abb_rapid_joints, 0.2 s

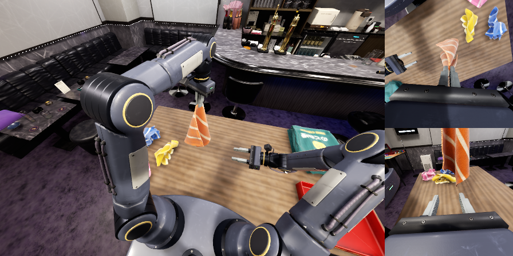R joints 19 44 -6 110 63 66 -158, 430 -120 205, 13 95 -30, 99 -13 2, 49. L joints -42 32 -30 67 -4 90 163, 495 101 452, 0 0 -100, 54 84 0, 4. Torso joints 590. Base. Camera 48 18 820, 63 16 -76, 25 -97 0
T_ROB_R: MoveAbsJ [19.1,44.5,-6.2,109.8,63.0,66.2,-158.2], vmax, fine, tool0;
T_ROB_R: g_MoveTo 49.4;
T_ROB_L: MoveAbsJ [-42.5,31.6,-29.6,66.7,-4.4,90.4,163.1], vmax, fine, tool0;
T_ROB_L: g_MoveTo 4.0;
Set_torso [589.8];
Set_base [0.0,0.0,0.0];

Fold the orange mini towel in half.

T_ROB_R: MoveAbsJ [21.2,48.4,-2.8,111.1,67.5,68.0,-163.0], vmax, fine, tool0;
T_ROB_L: MoveAbsJ [-43.3,32.0,-31.1,66.4,-3.6,90.7,169.5], vmax, fine, tool0;
T_ROB_L: g_MoveTo 0.0;
Set_torso [589.0];
